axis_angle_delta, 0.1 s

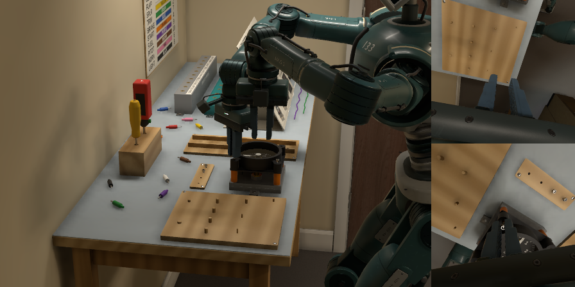R 437 108 92, 0 1 -100, 71 -70 -1, 8. L 348 281 218, 0 0 -100, -100 -1 0, 21. Base. Camera 181 1768 809, 17 -91 -38, -98 -18 -1

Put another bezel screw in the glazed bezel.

right position: 0.1 0.0 -0.5; rotation: 0.01 0.03 1.00 0.2; gripper: 0.0
left position: 0.0 0.0 0.0
base: 0.0 0.0 0.0
